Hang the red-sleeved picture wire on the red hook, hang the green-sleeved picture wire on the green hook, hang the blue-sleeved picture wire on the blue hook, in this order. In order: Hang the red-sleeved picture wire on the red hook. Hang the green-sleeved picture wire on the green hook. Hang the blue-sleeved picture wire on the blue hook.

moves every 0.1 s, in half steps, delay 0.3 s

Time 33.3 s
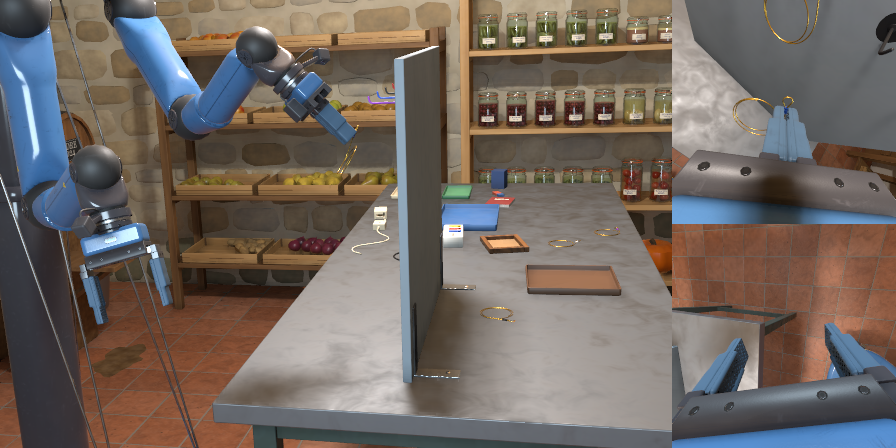C514 R417609552523594474403522495094e361580630 L504552624570571493526466410004e421548687

L502444434521536486500
L502458454515526491500
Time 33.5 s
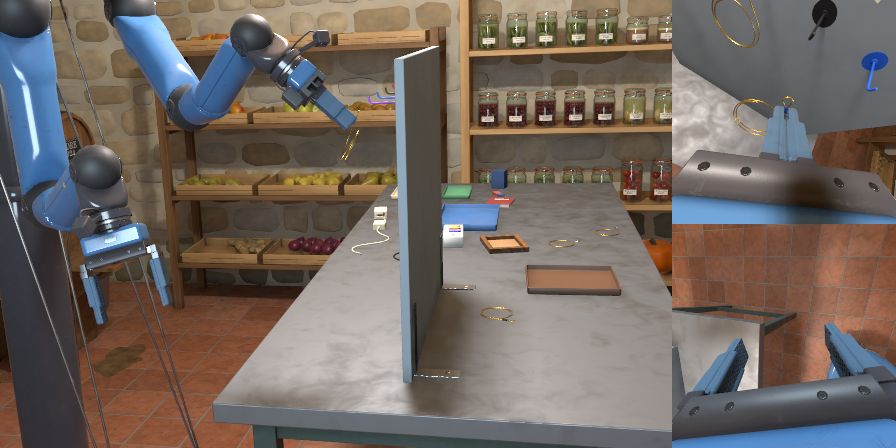C514 R417609552523594474403522495094e361580630 L505545615573568489509475404004e422542682

L502474474509516493500
L501488488
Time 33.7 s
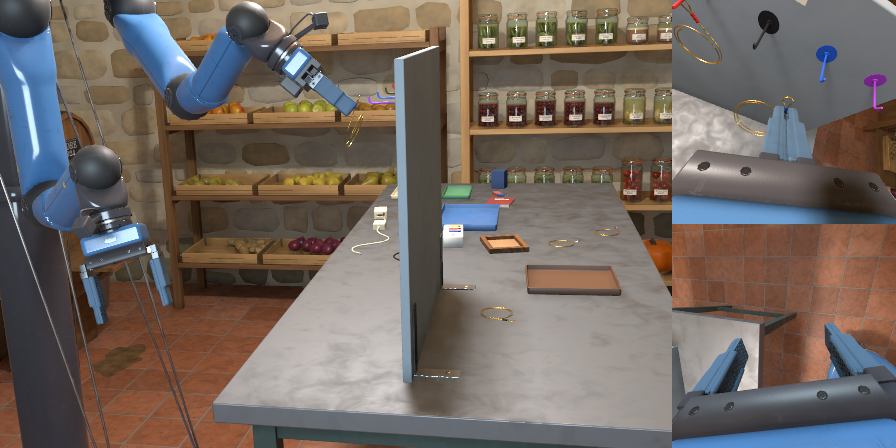C514 R417609552523594474403522495094e361580630 L505538607575565484493484402004e422536678

hold
L500500500500500500500
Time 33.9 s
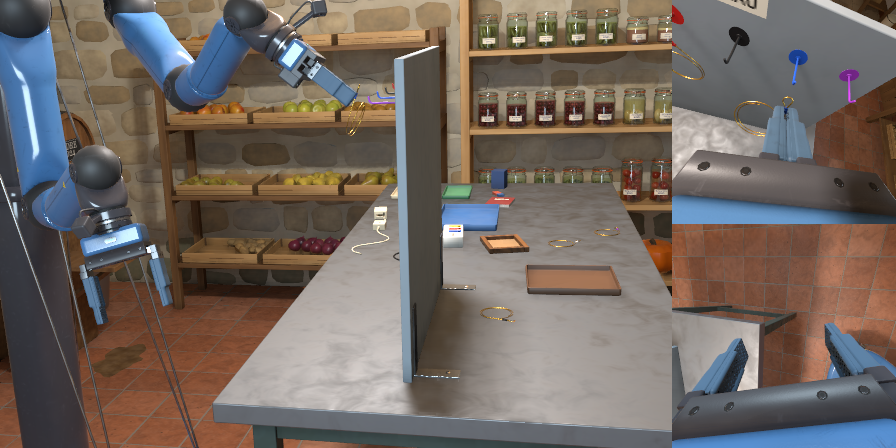C514 R417609552523594474403522495094e361580630 L505534602575563481484490402004e423532675

hold
hold
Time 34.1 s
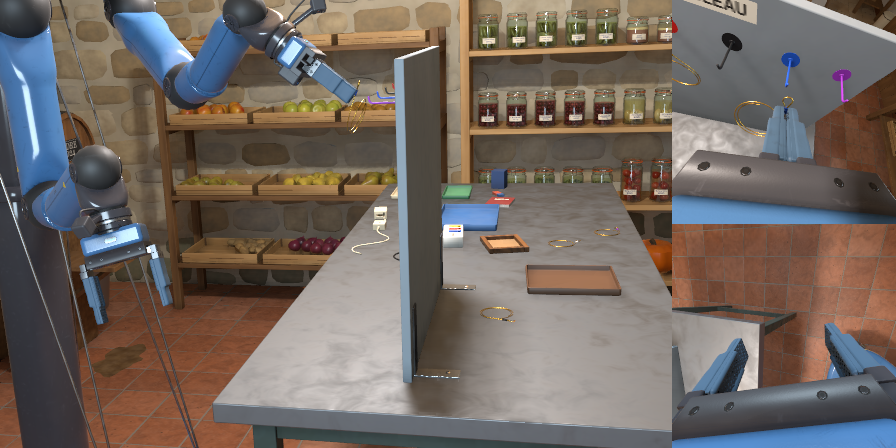C514 R417609552523594474403522495094e361580630 L505533601576563481482491402004e423530675

L508502499501500506500
L518506496503502512500
L526508496503502514500
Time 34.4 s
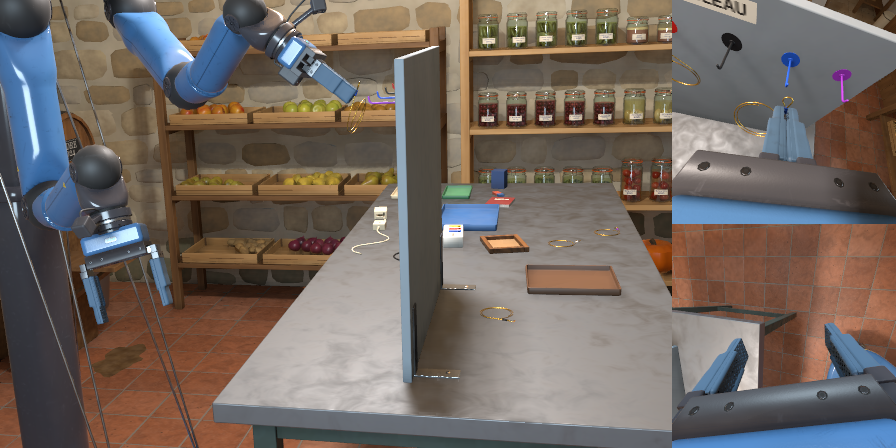C514 R417609552523594474403522495094e361580630 L505533601576563481482491402004e423530674

L528510498503500514500
L522512498501500510500
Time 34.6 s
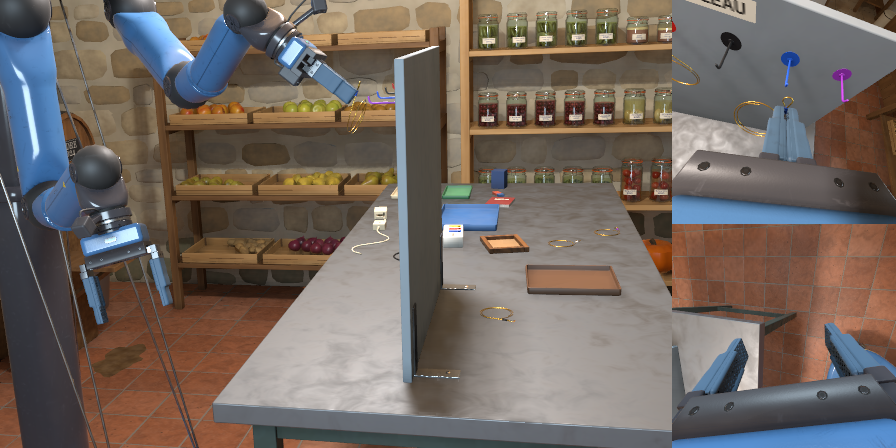C514 R417609552523594474403522495094e361580630 L505534601575563481482491402004e423529674

L512512497
L508510499
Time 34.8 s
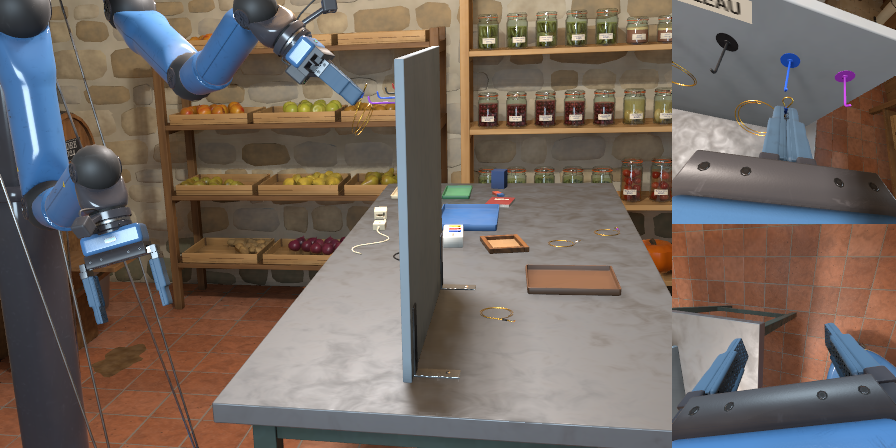C514 R417609552523594474403522495094e361580630 L509535601571568481482492402004e426525674

L508506499500500498500
L508508499499500494500
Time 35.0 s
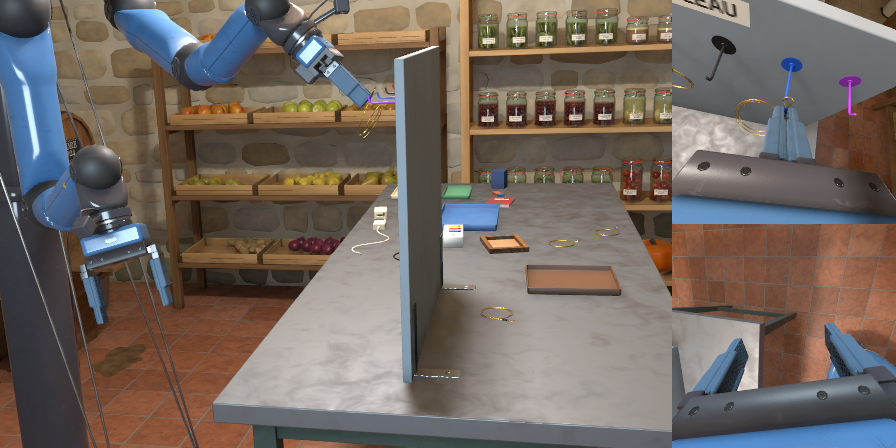C514 R417609552523594474403522495094e361580630 L511536600568571482483492402004e428520673

L508508499497500490500
L510508495490500483500
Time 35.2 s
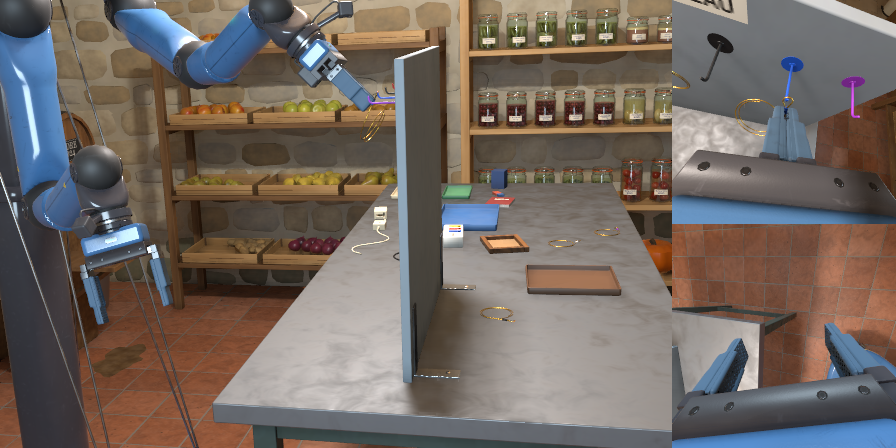C514 R417609552523594474403522495094e361580630 L512537600568571482483491402004e429520673

L512504495484498477500
L512504495480496476500
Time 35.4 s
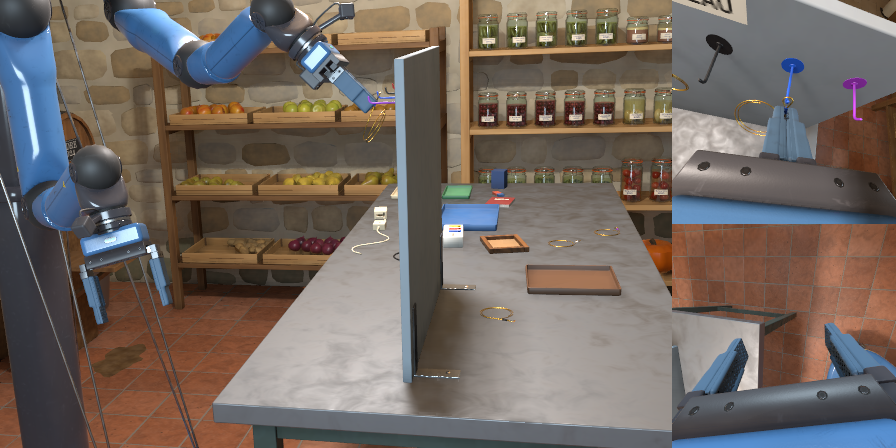C514 R417609552523594474403522495094e361580630 L513538600569570482483492402004e429520673

L514504495476494474500
L515502493476496474500
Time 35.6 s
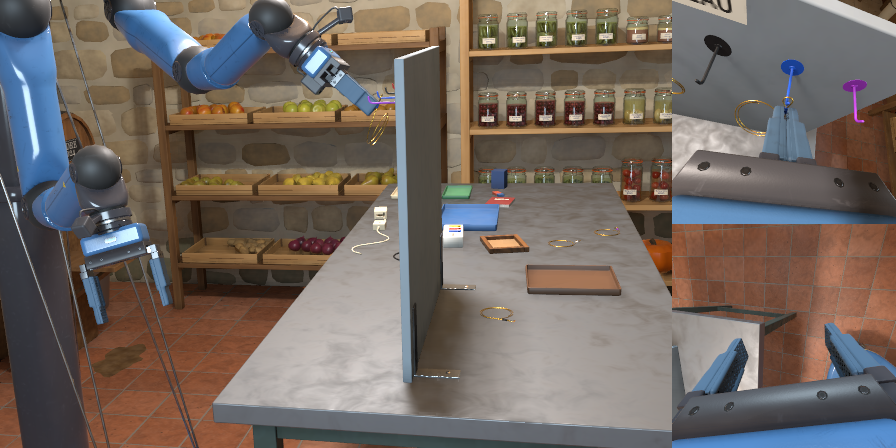C514 R417609552523594474403522495094e361580630 L514539599573565480482489402004e428524674

L515502493476498476500
L512502495478498480500
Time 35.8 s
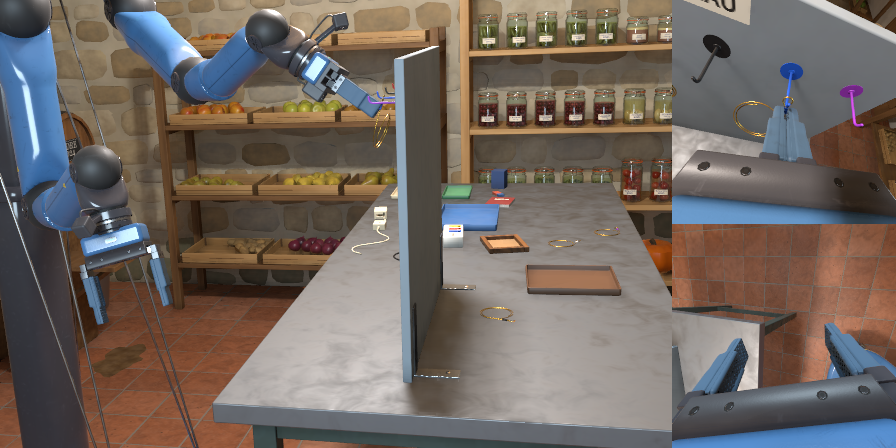C514 R417609552523594474403522495094e361580630 L516540599579557476482484403004e426529676

L508502497485498485500
L504500498493500493500
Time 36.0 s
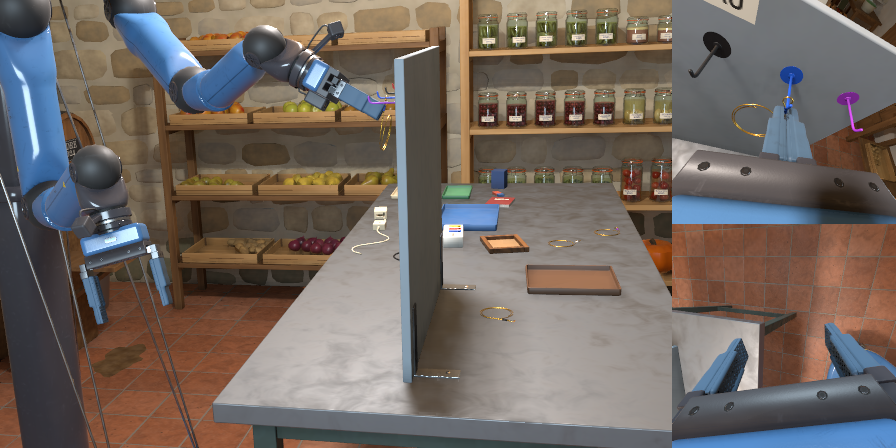C514 R417609552523594474403522495094e361580630 L518540598584546473482476405004e425534678

hold
hold
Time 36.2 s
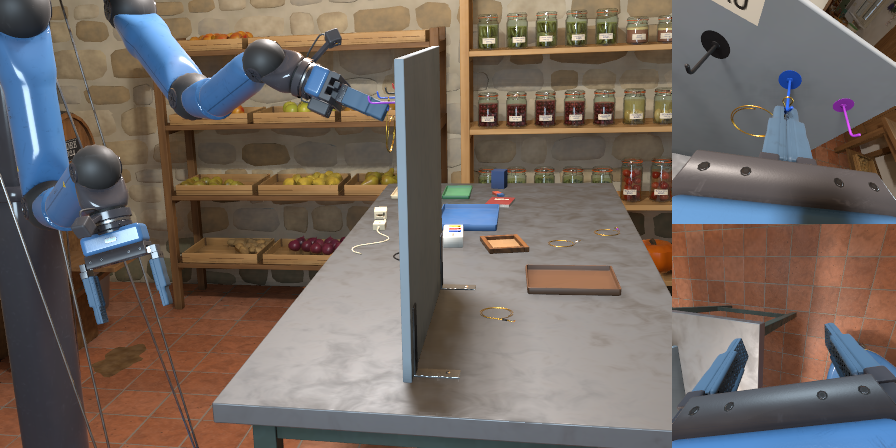C514 R417609552523594474403522495094e361580630 L519540597588537470481469407004e423537679

L500500500500500500522
hold
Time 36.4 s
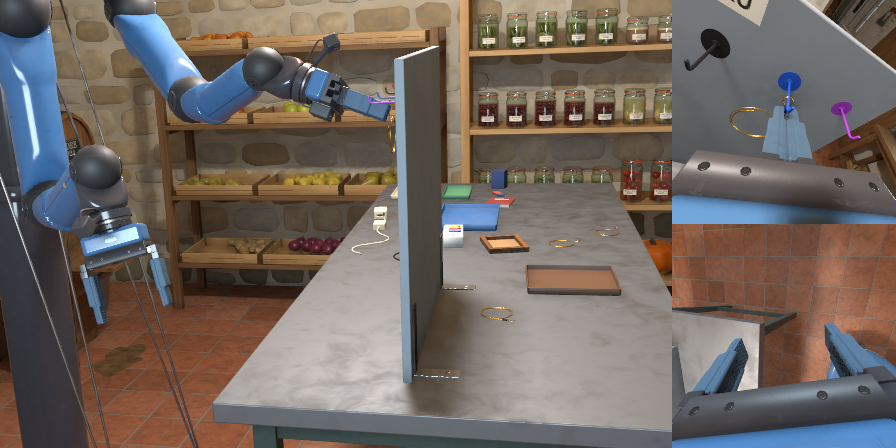C514 R417609552523594474403522495094e361580630 L520540597589533469480467408004e423538680

hold
hold
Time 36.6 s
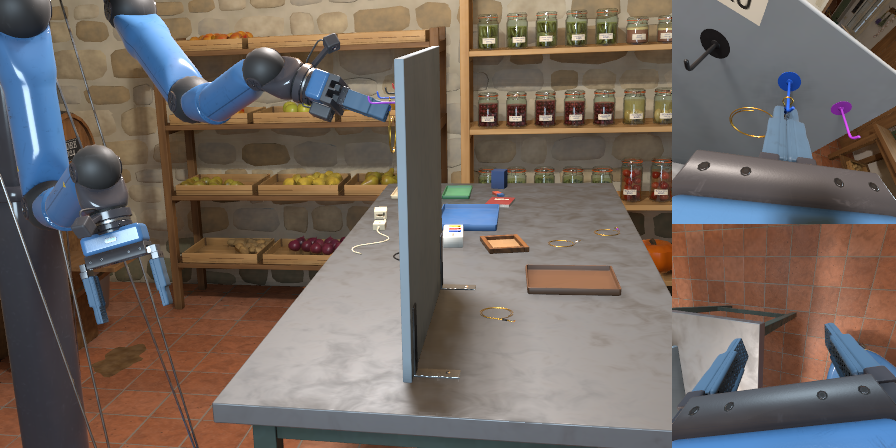C514 R417609552523594474403522495094e361580630 L520540597589533469480467408004e423538680

hold
hold
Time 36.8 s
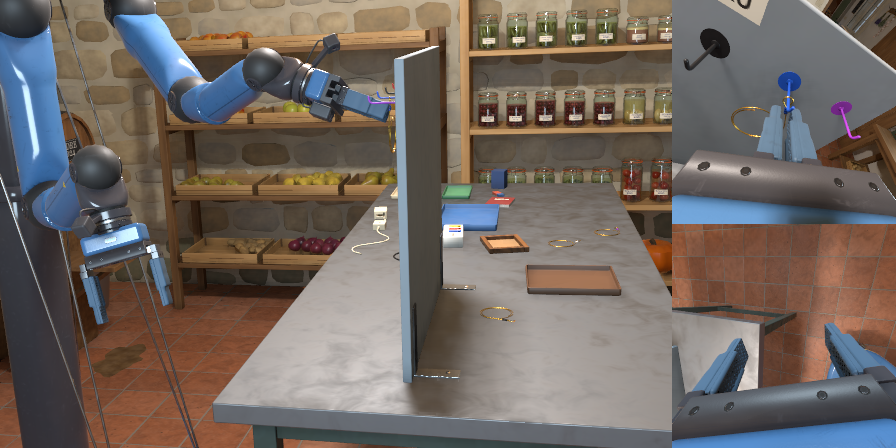C514 R417609552523594474403522495094e361580630 L520540597589533469480467408018e423538680

hold
hold
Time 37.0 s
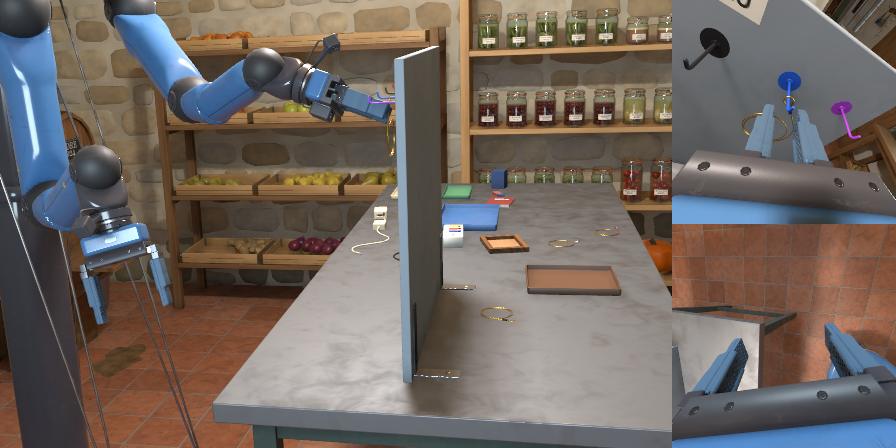C514 R417609552523594474403522495094e361580630 L520540597589533469480467408026e423538680

L490500503
L476500506
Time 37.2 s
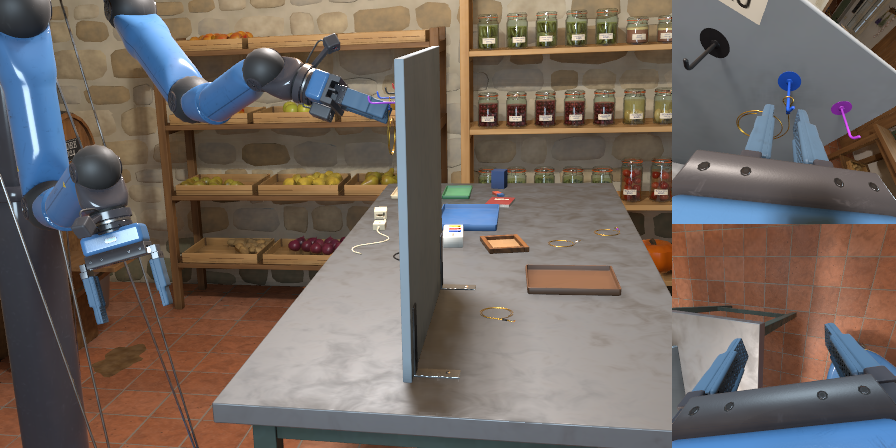C514 R417609552523594474403522495094e361580630 L520540597589533469480467408026e423538680

L458500508
L443500511
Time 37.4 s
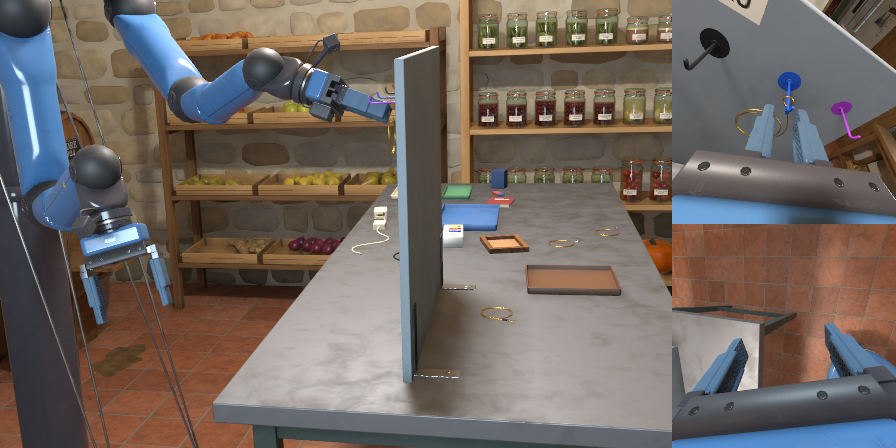C514 R417609552523594474403522495094e361580630 L519540597589533469480467408026e423538680

L427500516
L417498517
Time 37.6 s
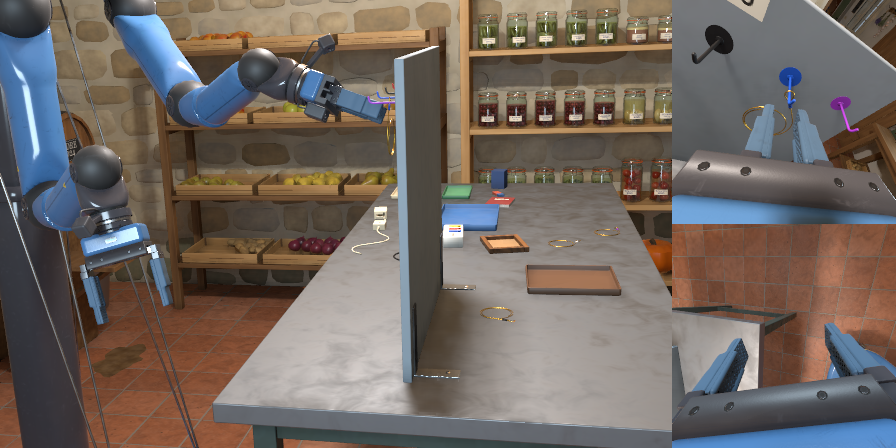C514 R417609552523594474403522495094e361580630 L516540598589533469480467408026e422540681

L419498517
L429498516
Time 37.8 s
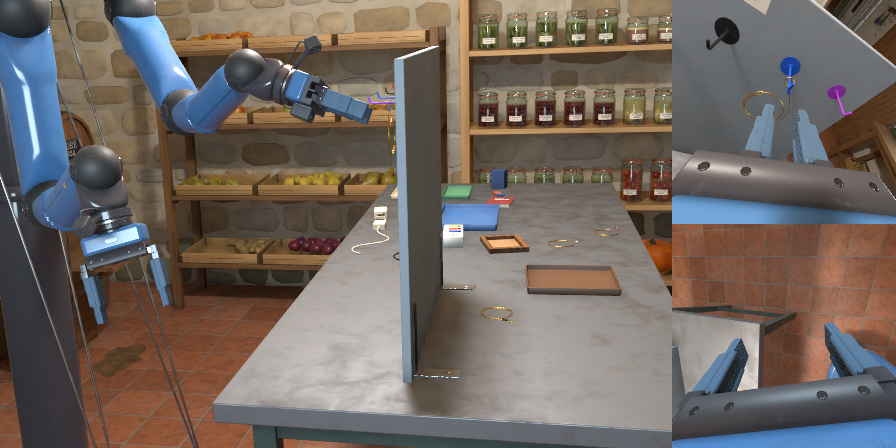C514 R417609552523594474403522495094e361580630 L509541599589533469480467408026e418544682

L451500510
L472500506
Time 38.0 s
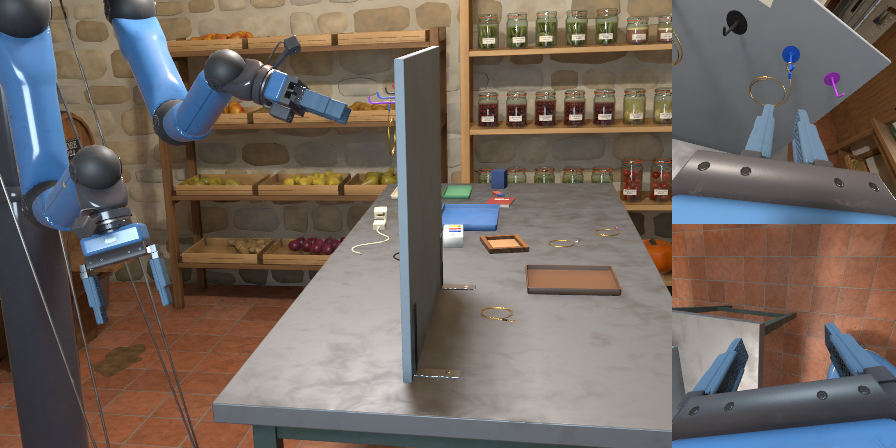C514 R417609552523594474403522495094e361580630 L500540601589533468480467408026e413550684

L488500503
L496500500
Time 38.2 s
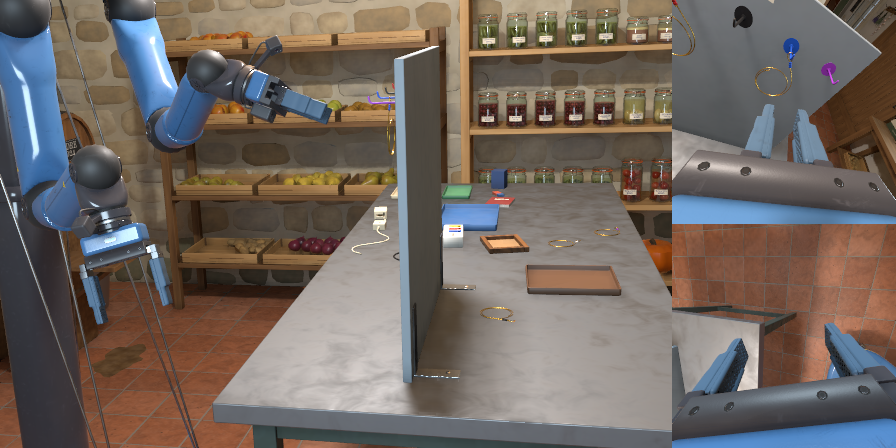C514 R417609552523594474403522495094e361580630 L493540603589533468479467408026e409554686

hold
hold
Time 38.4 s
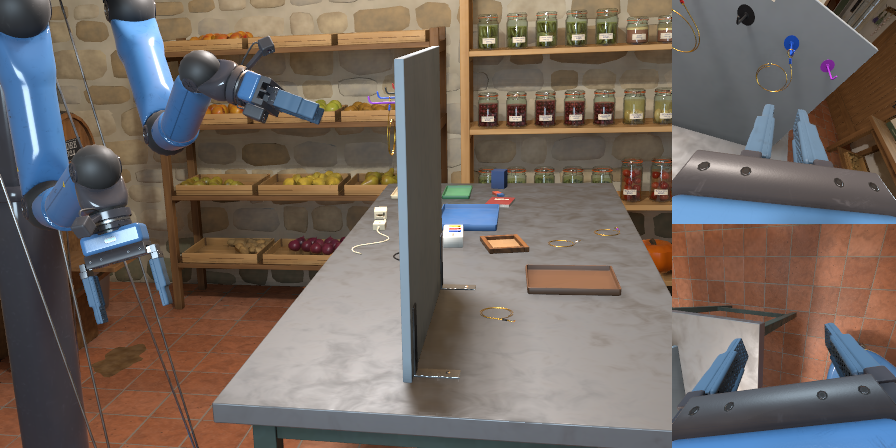C514 R417609552523594474403522495094e361580630 L490540603589533469480467408026e407555687

hold
hold
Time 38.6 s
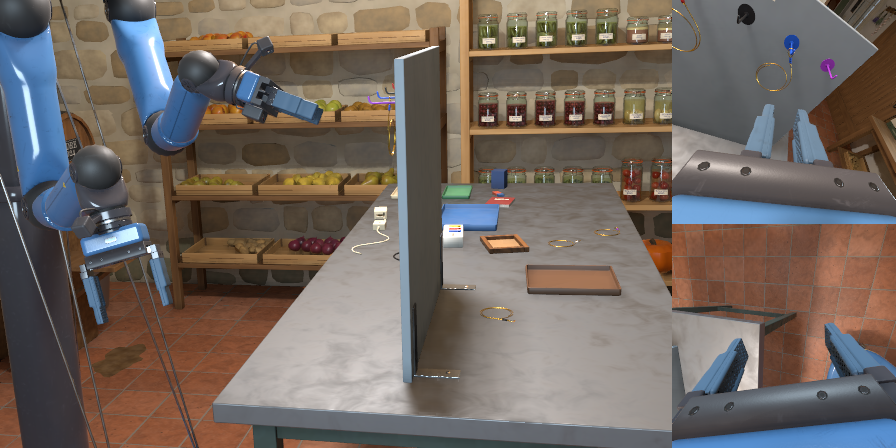C514 R417609552523594474403522495094e361580630 L490540603589533469480467408026e407555687

hold
hold
hold
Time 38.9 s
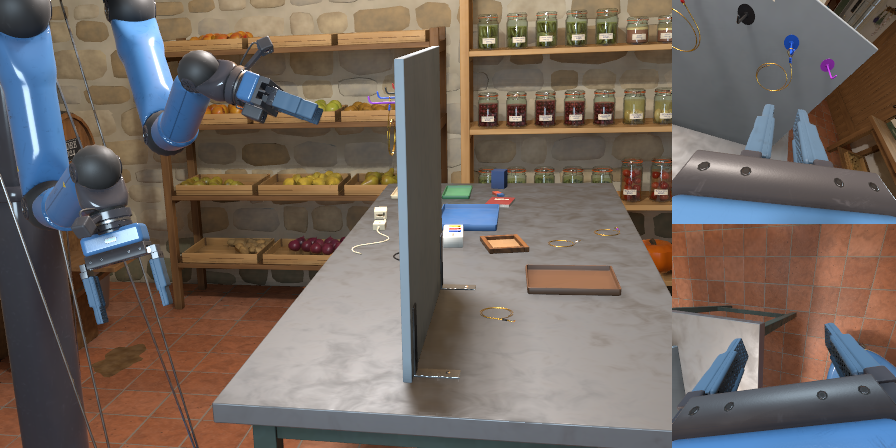C514 R417609552523594474403522495094e361580630 L490540603589533469480467408026e407555687

hold
hold
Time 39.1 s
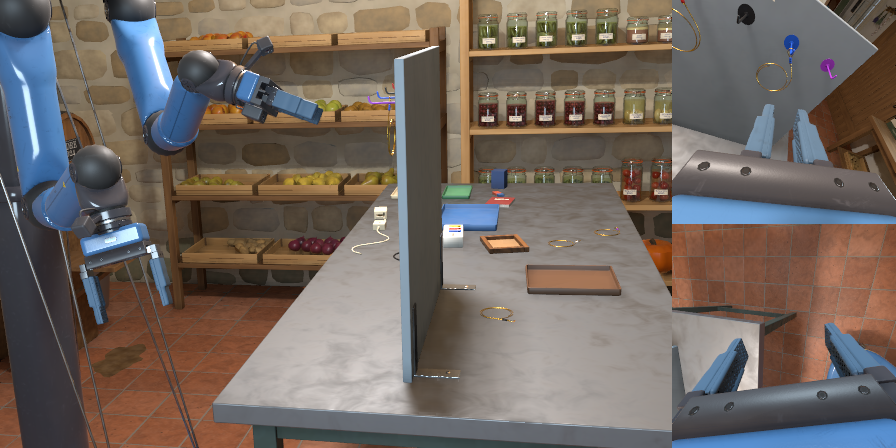C514 R417609552523594474403522495094e361580630 L490540603589533469480467408026e407555687

hold
hold
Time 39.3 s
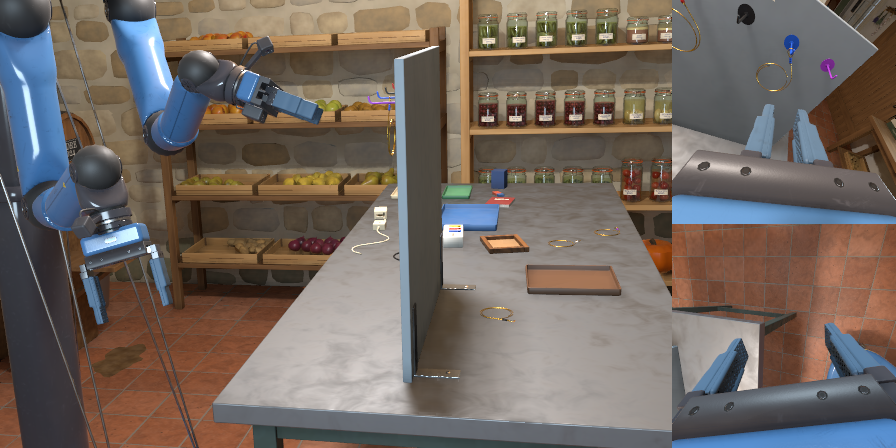C514 R417609552523594474403522495094e361580630 L490540603589533469480467408026e407555687

hold
hold
